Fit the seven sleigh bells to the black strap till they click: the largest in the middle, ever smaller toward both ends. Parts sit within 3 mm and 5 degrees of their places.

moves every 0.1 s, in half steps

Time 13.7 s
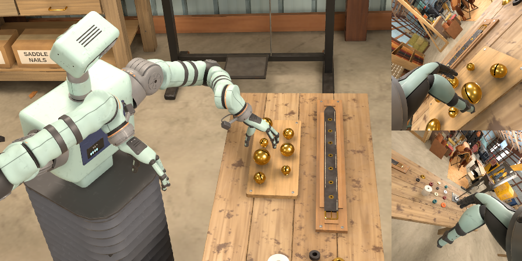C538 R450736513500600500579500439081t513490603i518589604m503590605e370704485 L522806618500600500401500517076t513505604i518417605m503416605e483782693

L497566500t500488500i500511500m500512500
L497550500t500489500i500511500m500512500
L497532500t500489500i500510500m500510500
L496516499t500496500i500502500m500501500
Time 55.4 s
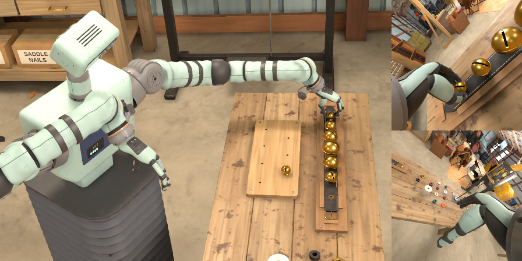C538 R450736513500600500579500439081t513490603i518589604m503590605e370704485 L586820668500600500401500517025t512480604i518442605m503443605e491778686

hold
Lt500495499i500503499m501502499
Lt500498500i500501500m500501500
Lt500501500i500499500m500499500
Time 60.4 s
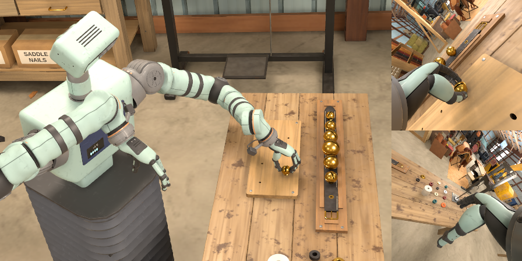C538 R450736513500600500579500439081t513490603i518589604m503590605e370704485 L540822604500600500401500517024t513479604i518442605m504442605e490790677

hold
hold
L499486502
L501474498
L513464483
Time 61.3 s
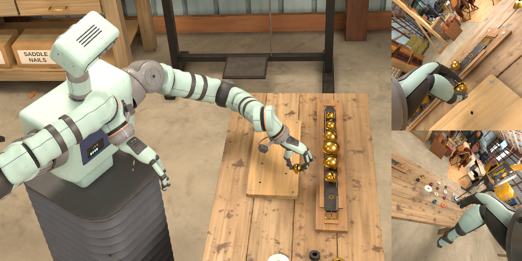C538 R450736513500600500579500439081t513490603i518589604m503590605e370704485 L549813594500600500401500516024t513479604i518442605m503442605e497787665

L556488440
L556494440
L555500439
L551508444
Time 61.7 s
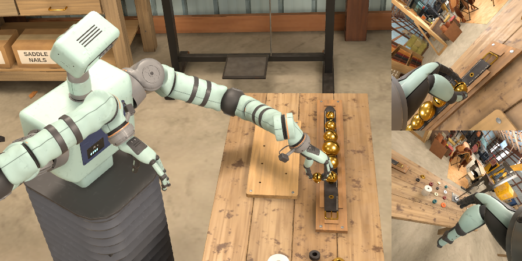C538 R450736513500600500579500439081t513490603i518589604m503590605e370704485 L561812583499600501401499516024t513479604i518442605m503442605e502784648

L544516453
L530520468
L515520484
L504512495
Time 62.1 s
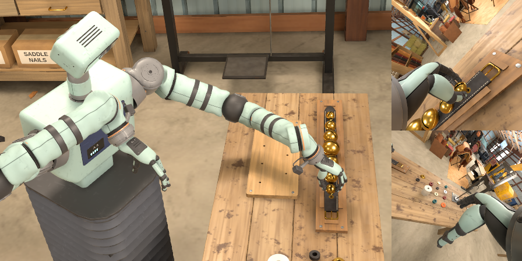C538 R450736513500600500579500439081t513490603i518589604m503590605e370704485 L570816574499600501401499516024t513479604i518442605m503442605e503782638

hold
L499498502500498497500
hold
hold
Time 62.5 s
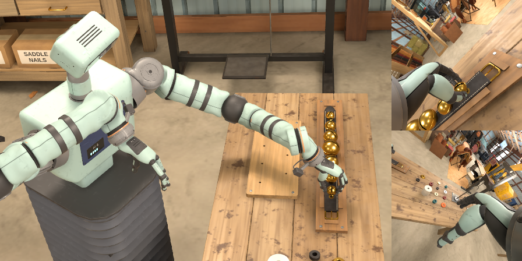C538 R450736513500600500579500439081t513490603i518589604m503590605e370704485 L570818573501600500401501516024t513479604i518442605m503442605e503782637

L497498500
L497500500
L497502500
L497502500
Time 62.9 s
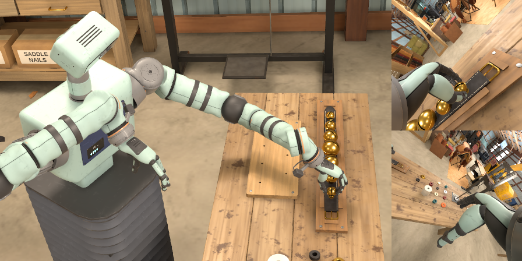C538 R450736513500600500579500439081t513490603i518589604m503590605e370704485 L570819573501600500401501516024t513479604i518442605m503442605e503782637

L497504500
L499506502
L499502502
hold
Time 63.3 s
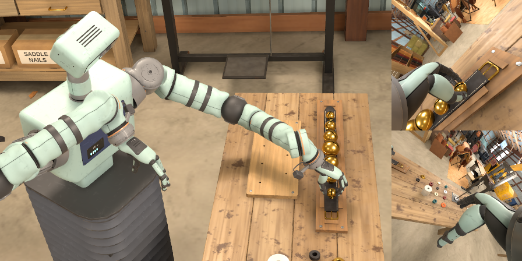C538 R450736513500600500579500439081t513490603i518589604m503590605e370704485 L570820573501600500401501516024t513479604i518443605m503442605e503783637

hold
Lt500495499i499503499m500502500
Lt500501500i500501500m500501500
Li500499500m500499500
Lt500501500i500498500m500498500
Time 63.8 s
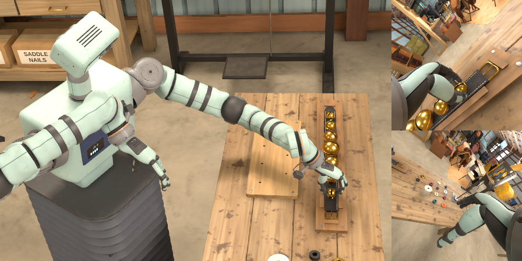C538 R450736513500600500579500439081t513490603i518589604m503590605e370704485 L570820573501600500401501516026t513480604i518442605m503442605e503783637

Lt500502500i500497500m500497500
Lt500503500i500497500m500497500
Lt500507500i500493500m500494500
hold
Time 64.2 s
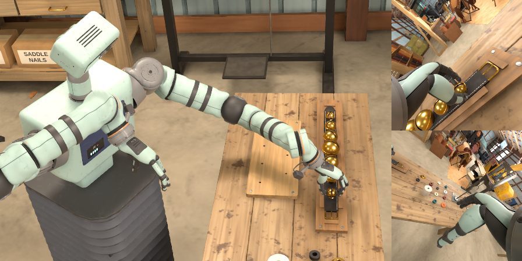C538 R450736513500600500579500439081t513490603i518589604m503590605e370704485 L570820573501600500401501516033t512483604i518438606m503438605e503783637

hold
hold
Lm501499500
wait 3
L497490500
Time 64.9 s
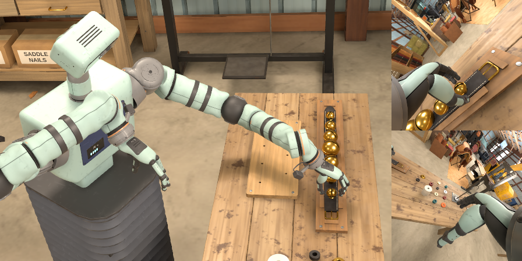C538 R450736513500600500579500439081t513490603i518589604m503590605e370704485 L570820573501600500401501516042t512488604i518434605m504434605e503783637

L497478500
L498464503
L499454504499502502500
L501456506
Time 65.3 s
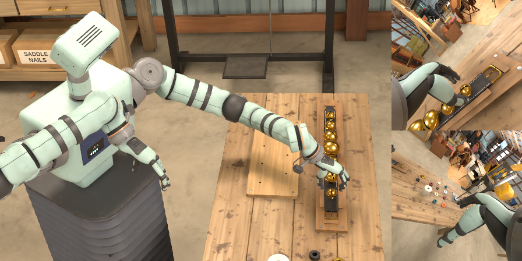C538 R450736513500600500579500439081t513490603i518589604m503590605e370704485 L570813573500600500401501516042t512488604i518434605m504434605e504781638

L501466506
L499478504
hold
hold
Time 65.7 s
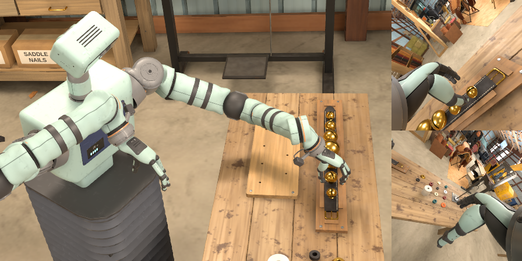C538 R450736513500600500579500439081t513490603i518589604m503590605e370704485 L571809574500600500401500516042t512488604i518434605m504434605e504779638

hold
L497496500t504498501i500497500
Lt524486499i501484499m500491501
Lt542467489i502465491m500473501
Lt542450474i503458483m500449489
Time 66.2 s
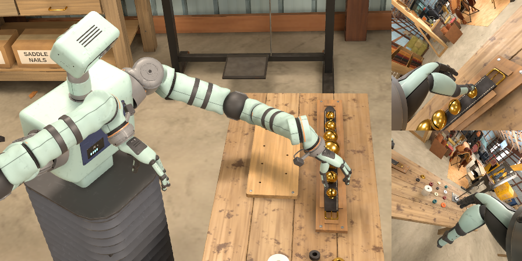C538 R450736513500600500579500439081t513490603i518589604m503590605e370704485 L571809574500600500401500516044t544470602i520410602m504417607e504779638

Lt520442462i503465481m500449480
Lt495452466i502478484
Lt487471479m500485488
Lt494491492i500499499m500496497
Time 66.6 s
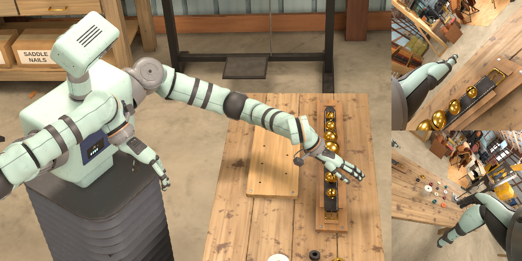C538 R450736513500600500579500439081t513490603i518589604m503590605e370704485 L571809574500600500401500516026t552416564i522381584m504373587e504779638

Lt497504504i495519515m499514510
Lt494517510i492546524m499560516
Lt484528510i493568518m501585489
Lt474537502i497559507m502572466
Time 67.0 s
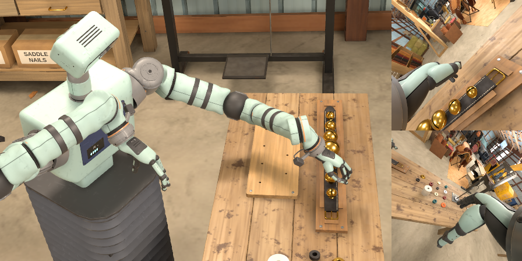C538 R450736513500600500579500439081t513490603i518589604m503590605e370704485 L571809574500600500401500516000t540434574i513434608m503445596e504779638

Lt475531494i500534499m502536462
Lt483522496i501514497
Lt492510496i500504499
Lt496505498i500503499m501500495
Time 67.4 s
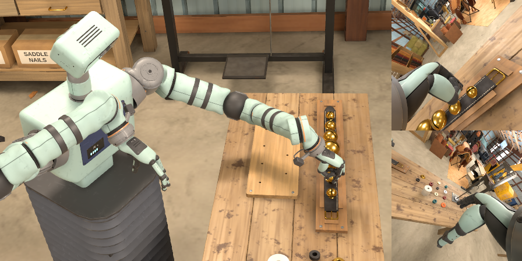C538 R450736513500600500579500439081t513490603i518589604m503590605e370704485 L571809574500600500401500516000t520460569i514456605m505464566e504779638

L499506502t497503498i500505499
L499524502i500504499
L497534500
L499532502i500501500
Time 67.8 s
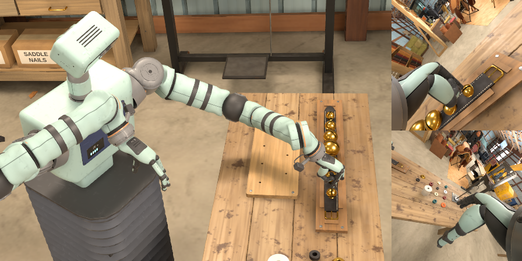C538 R450736513500600500579500439081t513490603i518589604m503590605e370704485 L571814574500600500401500516000t518463567i514460604m506463562e504781638

L502528501
L503526502
L500530503i499497501
L499528504
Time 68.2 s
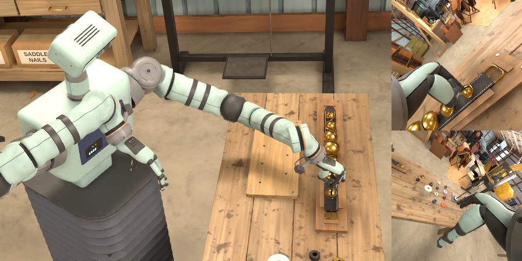C538 R449736513500600500579500439081t513490603i518589604m503590605e370704485 L571816574501600499401501516000t518463567i515464603m506463562e503781637

L498512503i499495502
L493484502i499494502e506492505
L495466514i499494502
L500456536i500497501
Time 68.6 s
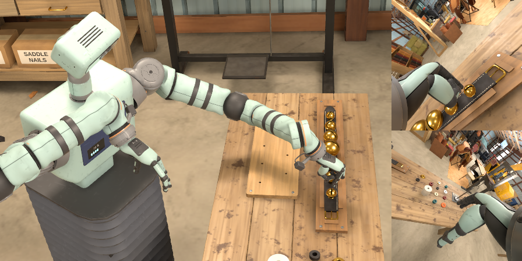C538 R450737513499600500579501439081t513490603i518589604m503590605e370704485 L571813576500600500401500516000t518463567i514459605m506463562e504780639

L503466558i500499500
L506482568i500501500
L508498559
L505510536
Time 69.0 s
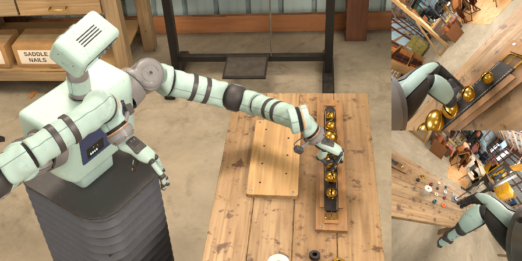C538 R449736513500600500579500439081t513490603i518589604m503590605e370704485 L573810588500600499401500517000t518463567i514460605m506463562e504780650

L502518517
L502524507
L500526503
L500526503
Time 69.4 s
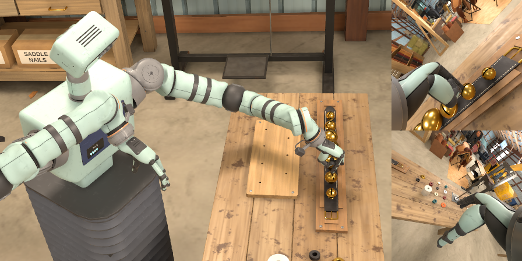C538 R449736513500600500579500439081t513490603i518589604m503590605e370704485 L574814590501600499401501516000t518463567i515461604m506463562e503781651

L500530503
L499532502
L496514502i499497501
L493486502
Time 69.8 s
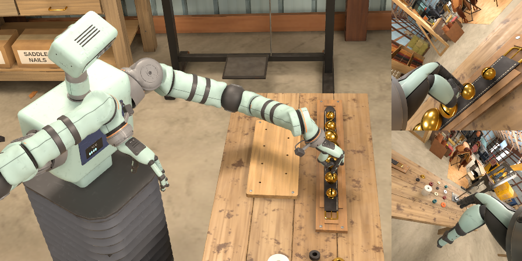C538 R449736513500600500579500439081t513490603i518589604m503590605e370704485 L574814590501600499401501516000t518463567i514460605m506463562e503781651

L495466514i500497501
L500456536i500499500
L503466555i500501500
L506480568
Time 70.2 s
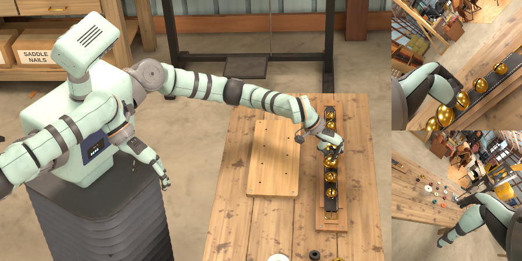C538 R450736513500600500579500439081t513490603i518589604m503590605e370704485 L574807598500600500401500516000t518463567i514459605m506463562e504779657

L508496559
L506510538
L503518515
L501526506
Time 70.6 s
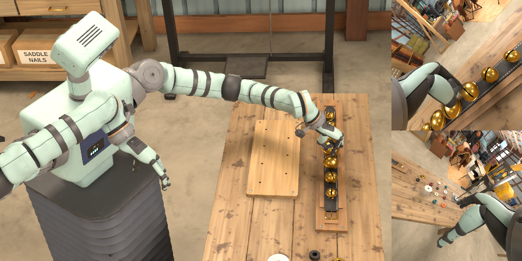C538 R450736513500600500579500439081t513490603i518589604m503590605e370704485 L576810606500600500401500516000t518463567i514460605m506463562e502779663

L502526501
L499526502
L499530502
L500530503i500498501
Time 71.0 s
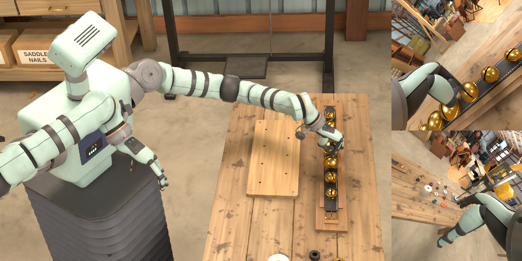C538 R449736513500600500579500439081t513490603i518589604m503590605e370704485 L577812606501600499401502516000t518463567i515462604m506463562e502780662

L499514502i500497501
L494486501i499496501
L495466514
L500456536
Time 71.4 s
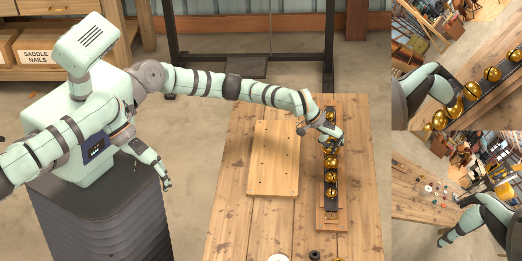C538 R451736513499600500579500439081t513490603i518589604m503590605e370704485 L577808608500600500401500516000t518463567i515461604m506463562e502779664

L501464554i500498501
L505482565i500499500
L509498557
L505510536
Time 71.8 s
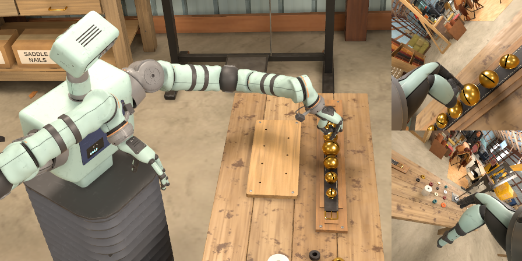C538 R449736513500600500579500439081t513490603i518589604m503590605e370704485 L578806620500600499401500517000t518463567i515461604m506463562e500776672

L502518517i500501500
L501524506
L500526503i500501500
L500528503i500499501
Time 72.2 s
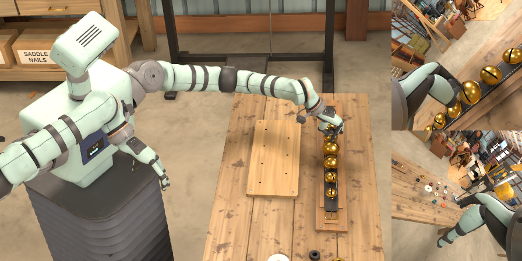C538 R450736513500600500579500439081t513490603i518589604m503590605e370704485 L579809621501600499401501516000t518463567i515463604m506463562e499777673

L499532502
Li499497501
L499514502i499497501
L494486501i499496501
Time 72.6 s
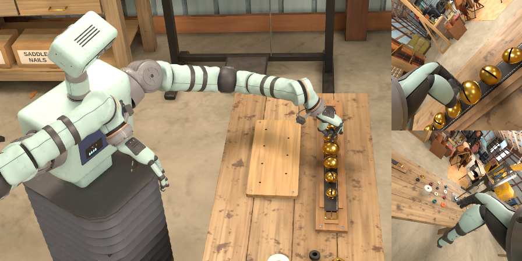C538 R449736513500600500579500439081t513490603i518589604m503590605e370704485 L579809621500600499401501516000t517463568i515462604m506463562e499777672

L496470512i499496501
L500468536
L503482555i500498501
L505496565
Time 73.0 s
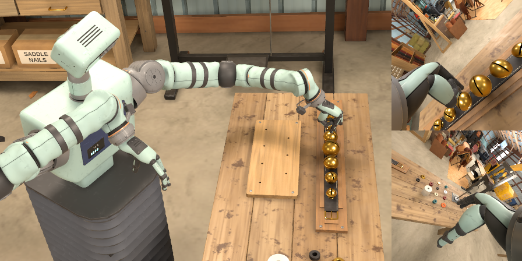C538 R450736513500600500579500439081t513490603i518589604m503590605e370704485 L580806630500600500401500517000t517463568i515461604m506463562e498774677

L506510558
L505518536
L502524517
L501528506
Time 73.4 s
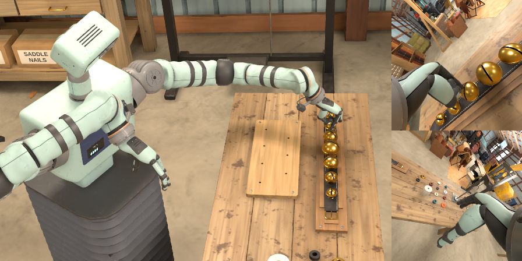C538 R450736513500600500579500439081t513490603i518589604m503590605e370704485 L581811637500600500401500517000t518463567i515460605m506463562e496775681

L500526500
L499526502
L500530503
L500530503i499497501
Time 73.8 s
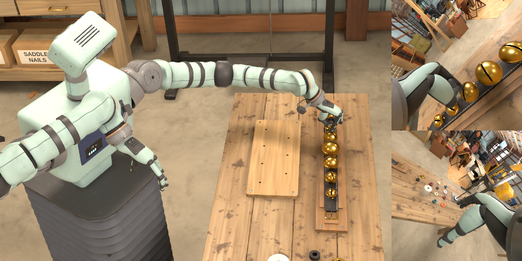C538 R449736513500600500579500439081t513490603i518589604m503590605e370704485 L582812637502600499401502516000t518463567i515463604m506463562e496776680

L498514503
L493486502
L493474502i499496501
L494474501i500498500
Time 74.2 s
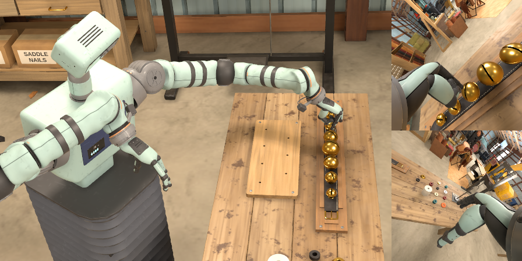C538 R450736513499600500579500439081t513490603i518589604m503590605e370704485 L582810637500600500401500516000t518463567i514459605m506463562e496775681

Li499500500
Li500499501
hold
Li500499500
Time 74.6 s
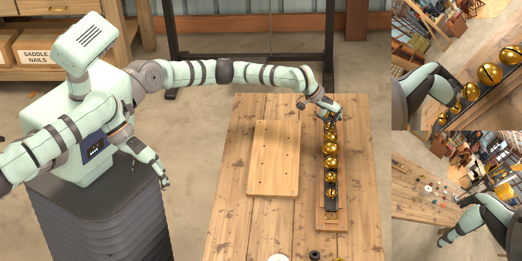C538 R449736513500600500579500439081t513490603i518589604m503590605e370704485 L581808637500600500401500516000t518463567i515460604m506463562e496774682

hold
L498498499
Li500499501
hold
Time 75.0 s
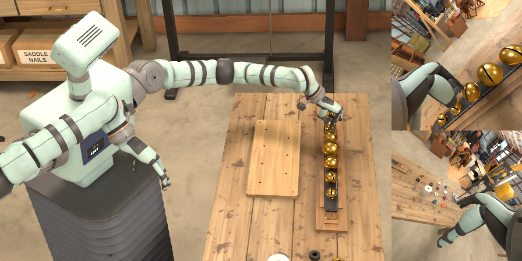C538 R450736513500600500579500439081t513490603i518589604m503590605e370704485 L581809637500600500401500516000t518463567i515461604m506463562e496774681

hold
L498498499
L498498503
L500492523
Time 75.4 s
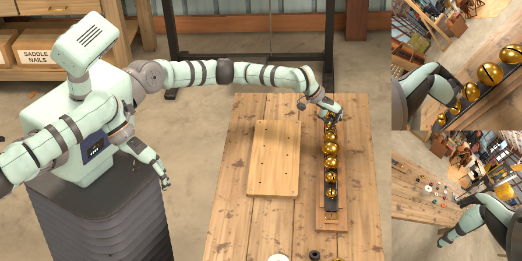C538 R450736513500600500579500439081t513490603i518589604m503590605e370704485 L581809638500600500401500517000t518463567i515460604m506463562e496774681

L506490545
L508496562
L507506566
L506514548
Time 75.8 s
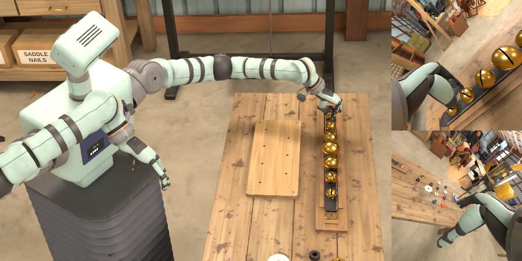C538 R450736513500600500579500439081t513490603i518589604m503590605e370704485 L583810651500600499401500517000t518463567i515460604m506463562e494773686

L503518525
L501524511
L500526503
L500526500
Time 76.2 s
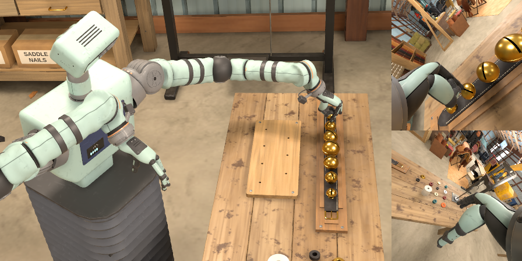C538 R449736513500600500579500439081t513490603i518589604m503590605e370704485 L584814653501600499401501517000t518463567i515463603m506463562e493774686

L499532502i499498501
L499532502i499496501
L499526502
L496502502
